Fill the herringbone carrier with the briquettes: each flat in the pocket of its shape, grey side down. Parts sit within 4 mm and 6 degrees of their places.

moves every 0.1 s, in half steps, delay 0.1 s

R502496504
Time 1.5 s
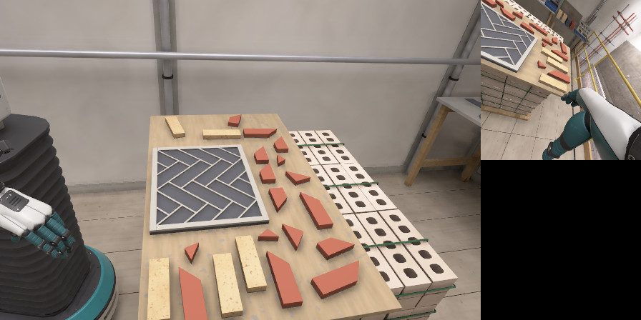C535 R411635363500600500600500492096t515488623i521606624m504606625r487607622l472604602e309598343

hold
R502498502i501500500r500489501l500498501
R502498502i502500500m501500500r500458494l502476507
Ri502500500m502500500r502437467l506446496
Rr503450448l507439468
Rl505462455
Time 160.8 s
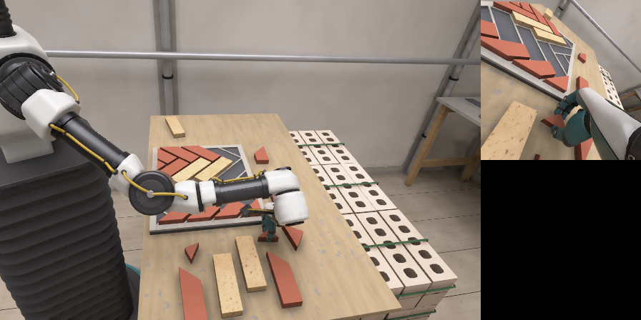C535 R538671411500600500495500600018t515528624i524562626m506560625r490540563l479539557e464616387

R496482502i498487496m500489496l501501498
R496466500r500500497l500500498
R492450503500504500500l500500498
R485442509502510500500r500501497l500500498
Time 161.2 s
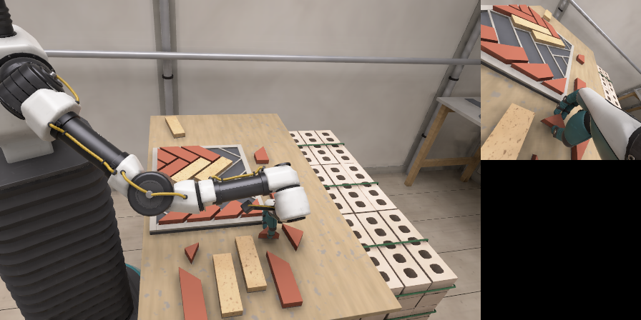C535 R538665412500600500496500600018t515528624i525561626m506560626r490540560l479540554e463615384

R470446520504518500500
R458456531506528498500r500501498l500501498
R449474540510534499500
R445484542510536499500
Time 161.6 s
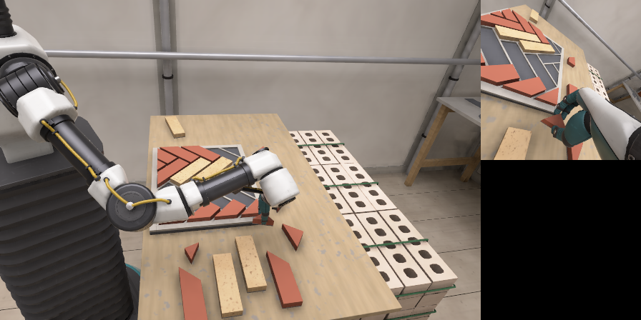C535 R531657417501600504514496599018t515528624i525561626m506560626r490541557l479541552e454614367

R447492544510536499500r499501499l500501499
R449496544510536499500
R449498544510536497500
R446498546510536497500r500502499
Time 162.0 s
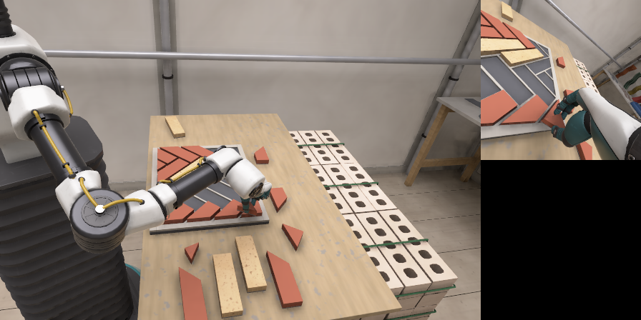C535 R520656426505599509539490591018t515528624i525561626m506560626r490542556l478542551e446604352

R446498546510536497500
R446498548508536495500
R446500548508536495500
R448500546508536495500
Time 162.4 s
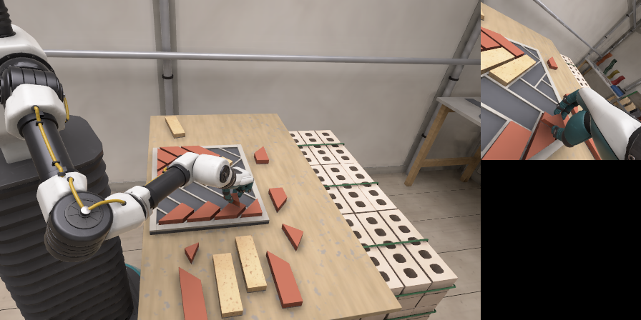C535 R509657436511598514561482577018t515528624i525561626m506560626r490543555l478542551e438610349

R453500543506534494500
R457500539505530492500
R468502532502524494500
R476500522502518496500
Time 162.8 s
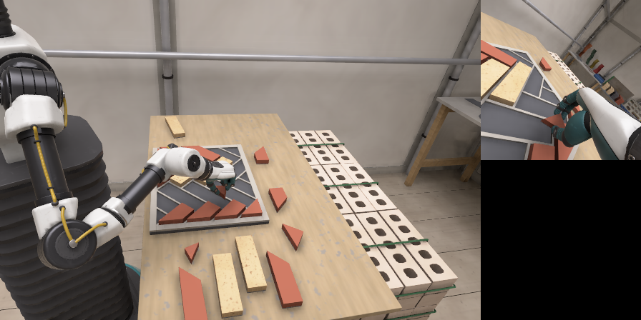C535 R500657444519597515576476561018t515528624i525561626m506560626r490543555l478542551e421637364

R489500511
hold
R500498502
hold
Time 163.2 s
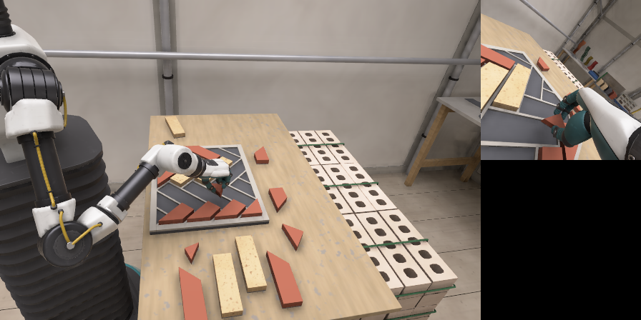C535 R499657445520597515578475558018t515528624i525561626m506560626r490543555l478542551e418641368

B500501499
B498506491
B495515477
B492527461
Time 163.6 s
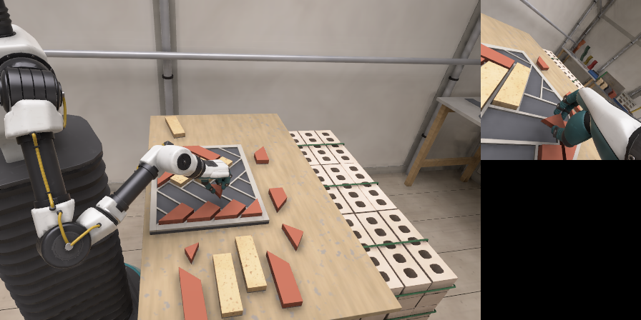C535 R498658442520597514579476556018t515528624i525561626m506560626r490543555l478542551e413641369

B489537448
Ri497487495m500489495 B487544437
B487548431
B487550428
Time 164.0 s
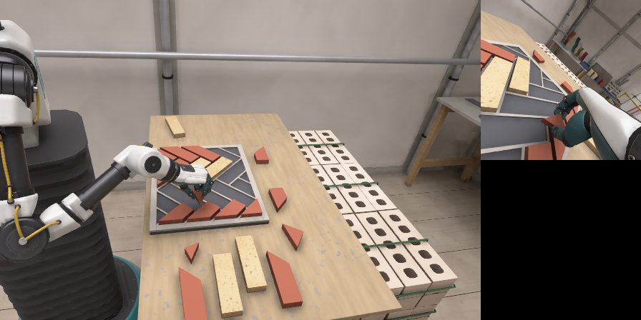C535 R479657432522597510588475541018t515527624i524561626m507560626r490543555l478542551e385642375

B487548431
B488543437
B490536447
B492526462
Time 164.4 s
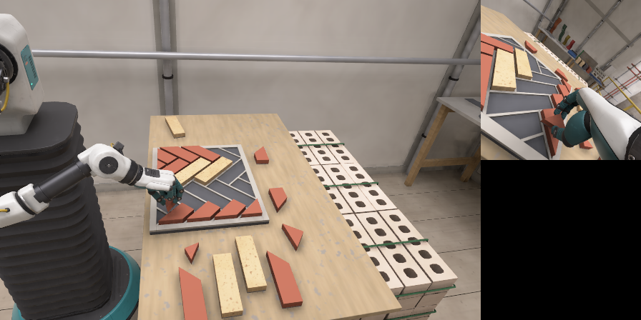C535 R461657424524597506594475524018t515527624i524561626m507560626r490543555l478542551e357640384

B495515478
hold
hold
R504500498
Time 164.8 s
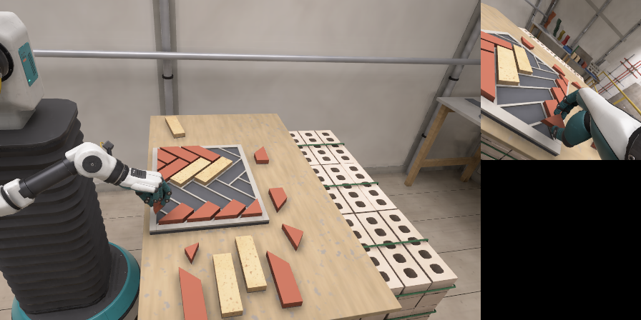C535 R457657422524597505595476521018t515527624i524561626m507560626r490543555l478542551e351640386

hold
hold
hold
hold
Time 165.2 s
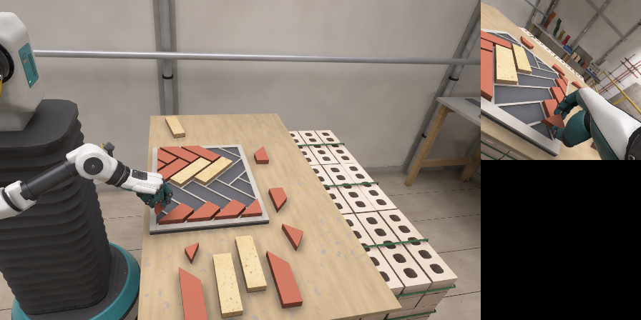C535 R457657422524597505595475521018t515527624i524561626m507560626r490543555l478542551e351641387

hold
hold
R500510504498504498500
R497522508496508498500
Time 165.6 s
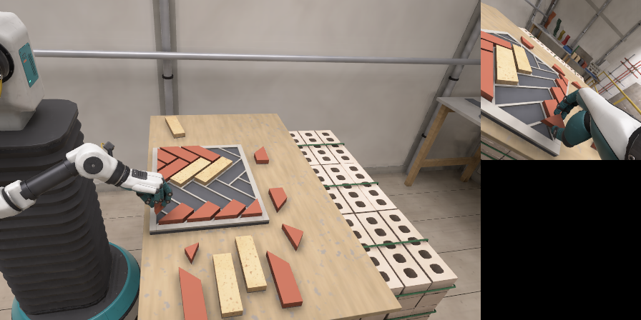C535 R457658422525597505595475520018t515527624i524561626m507560626r490543555l478542551e351642388

R497528508494506498500
R500526506496504498500
R500522502
R500514500
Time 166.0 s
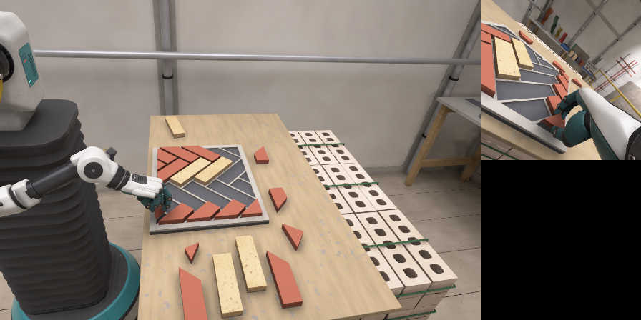C535 R457664423526597501595474517018t515527624i524561626m507560626r490543555l478542551e348647397

hold
hold
R502498504
hold
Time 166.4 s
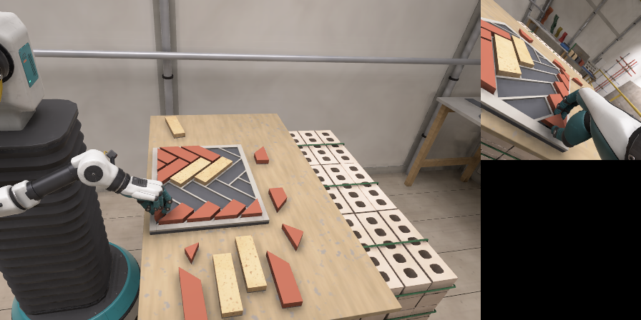C535 R457665423526597501595474517018t515527624i524561626m507560626r490543555l478542551e347647398

hold
R500496504498500500500t503522494
hold
R500500504
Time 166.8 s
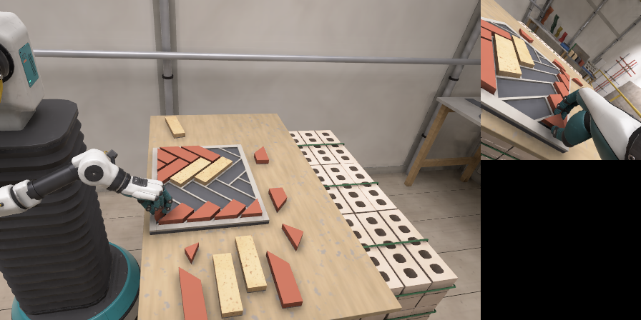C535 R457665423526597501595474517018t516527625i524561626m507560626r490543555l478542551e347648399

R500502502
R500504502
R500504502
hold
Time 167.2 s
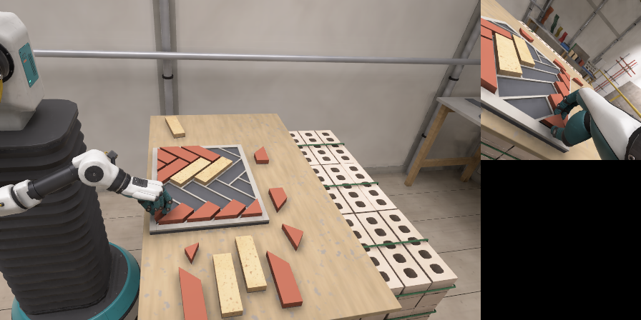C535 R457666423526597501595474517018t516527625i524561626m507560626r490543555l478542551e347648399

R500502502
hold
hold
hold
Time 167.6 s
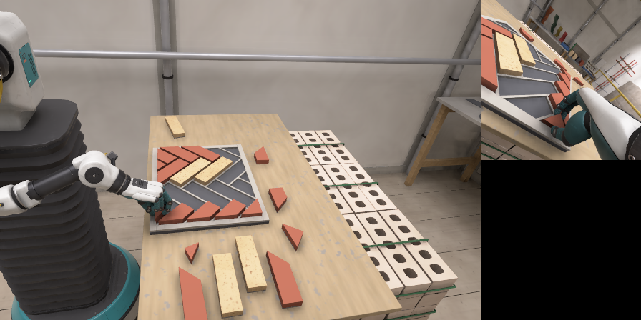C535 R457667423526597501595474517018t516527625i524561626m507560626r490543555l478542551e347648399

hold
hold
R502498504
hold
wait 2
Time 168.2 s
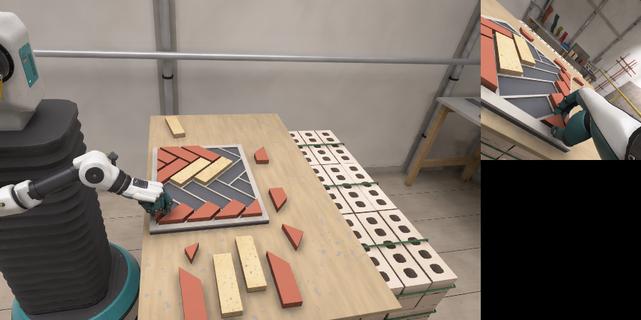C535 R457667423526597501595474517018t515527625i524561625m507560626r490543555l478542551e347648400

Rt501512497i498494498m499495498
R502494502t499500500i500499500m500499500
R502484502t500498500i500502500m500502500
R502472500t500496500i500504500m501504500
R509462487498500502500t500492499i500512499m500514499r500499502l500499501
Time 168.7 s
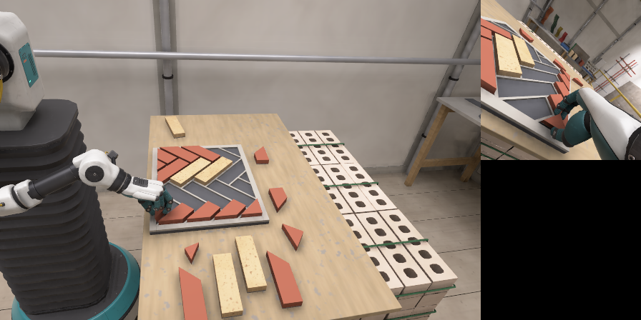C535 R457664423526597501595474517024t515524625i524563626m507562626r490543555l478542551e348647398

R519458467500498506500t500480499i499522499m500525499r500496504l501498505
R530466444499498508500t500479500i500525500m499527500r500499505l500499504
R540476425499498508500t500486500m500517500r500499503l501498504
R546486415499496510500i500508500m500507500r500501504l501499504
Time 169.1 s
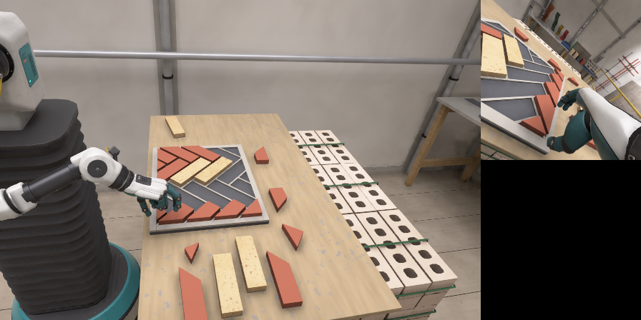C535 R463657412522598500596479519072t515503625i524589626m507590625r490541560l478540555e357632377

R549494409499496512500m500501500r500500504l501499504
R551496408499496510500
R551494408499498510500r500500502
R551494408499498510500
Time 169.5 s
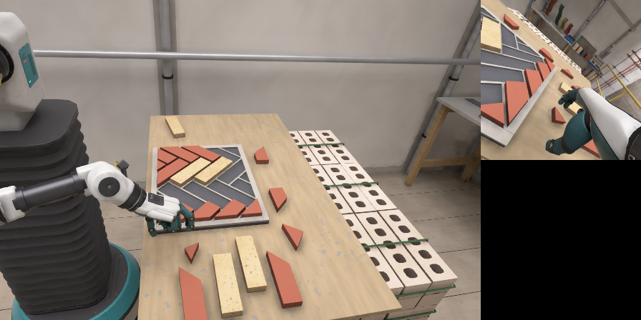C535 R473657392513599501597487522075t515502624i524591625m507591625r490541564l479539559e366615364

R549496407499498510500r500499501
R549500407497496510500r500499501
R547506409497496510500
R544514417499498510500
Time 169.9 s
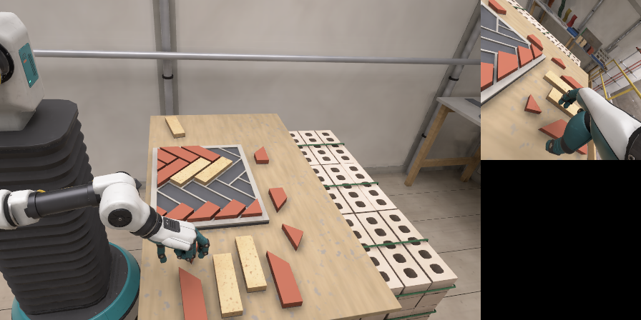C535 R484658371505600500597495524075t515502624i524591625m507591625r490540566l479539559e378616369

R540520427499498508500
R530520446498498506500
R519516465498498504500
R505508484
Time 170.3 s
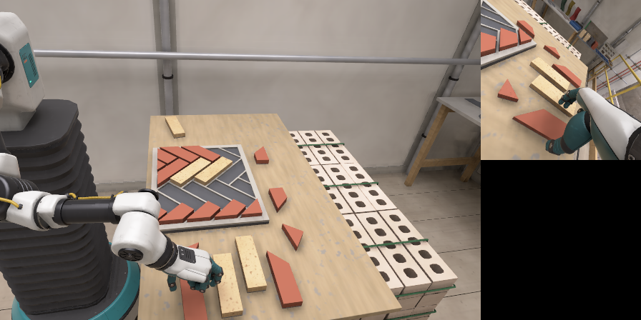C535 R490662359500600501597500526075t515502624i524591625m507591625r490540566l479539559e392617377

hold
hold
R498494502498500500500
hold
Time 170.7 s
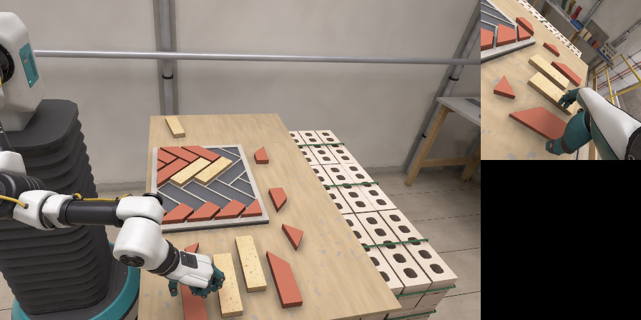C535 R491663358500600500597500526075t515502624i524591625m507591625r490540566l479539559e393617378

hold
hold
hold
R496496502
R494494502
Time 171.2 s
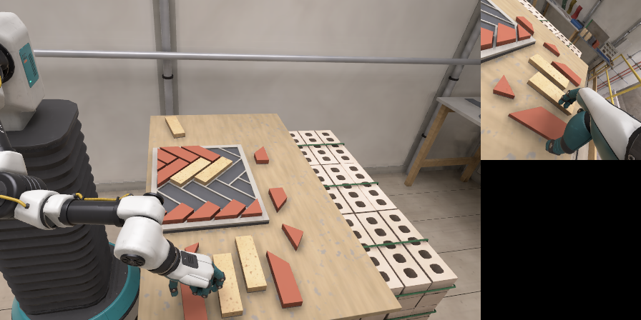C535 R491663358500600500597500526075t515502624i524591625m507591625r490540566l479539559e393617378

hold
hold
hold
R496510502t500505500i500495500m500495500
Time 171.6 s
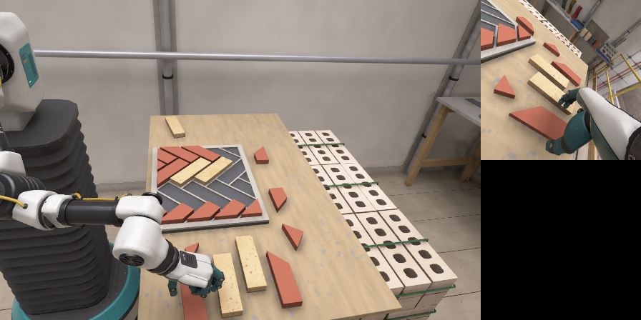C535 R490662358500600500597500526075t515502624i524591625m507591625r490540566l479539559e392616377

R494524502
R494532504500502500500i500495500m500495500
R496528502t500504500i500495500m500495500
R496522502t500504500i500495500m500495500
